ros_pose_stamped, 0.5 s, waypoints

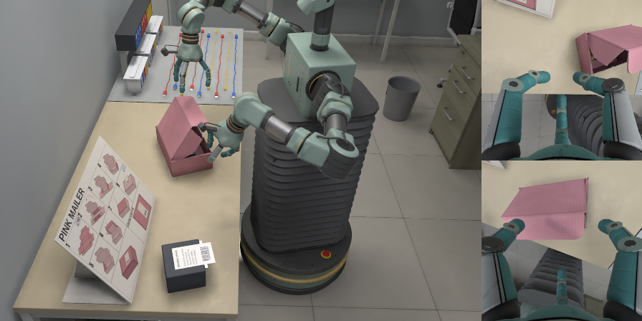R 495 -37 271, 10 19 -98, -42 -88 -21, 124, tips 0 -70 147, 60 35 147, -61 35 147. L 453 313 217, 35 -33 -88, 40 -79 46, 43, tips 0 29 146, 26 -15 146, -26 -15 146. Base. Camera 620 1412 1105, -17 -75 -64, -98 20 3
right_pose: {position: {x: 0.4953, y: -0.0366, z: 0.2707}, orientation: {x: -0.970, y: 0.218, z: -0.026, w: 0.105}}
right_gripper: {position: 0.1240}
right_thumb: {thumb_x: 0.0000, thumb_y: -0.0704, thumb_z: 0.1469}
right_index: {index_x: 0.0602, index_y: 0.0349, index_z: 0.1469}
right_middle: {middle_x: -0.0607, middle_y: 0.0350, middle_z: 0.1467}
left_pose: {position: {x: 0.4533, y: 0.3133, z: 0.2174}, orientation: {x: 0.938, y: 0.242, z: 0.131, w: 0.210}}
left_gripper: {position: 0.0426}
left_thumb: {thumb_x: 0.0000, thumb_y: 0.0287, thumb_z: 0.1461}
left_index: {index_x: 0.0256, index_y: -0.0147, index_z: 0.1462}
left_middle: {middle_x: -0.0255, middle_y: -0.0151, middle_z: 0.1461}
base: {forward: 0.0000, left: 0.0000, turn_left: 0.000}

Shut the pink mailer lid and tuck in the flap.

right_pose: {position: {x: 0.5077, y: 0.0257, z: 0.2353}, orientation: {x: -0.790, y: 0.610, z: 0.046, w: -0.048}}
right_gripper: {position: 0.1242}
right_thumb: {thumb_x: 0.0000, thumb_y: -0.0706, thumb_z: 0.1469}
right_index: {index_x: 0.0602, index_y: 0.0351, index_z: 0.1468}
right_middle: {middle_x: -0.0604, middle_y: 0.0349, middle_z: 0.1467}
left_pose: {position: {x: 0.4365, y: 0.4635, z: 0.1808}, orientation: {x: 0.802, y: 0.495, z: 0.219, w: 0.251}}
left_gripper: {position: 0.0321}
left_thumb: {thumb_x: 0.0000, thumb_y: 0.0240, thumb_z: 0.1453}
left_index: {index_x: 0.0186, index_y: -0.0106, index_z: 0.1445}
left_middle: {middle_x: -0.0190, middle_y: -0.0110, middle_z: 0.1450}
base: {forward: 0.0000, left: -0.0001, turn_left: 0.000}
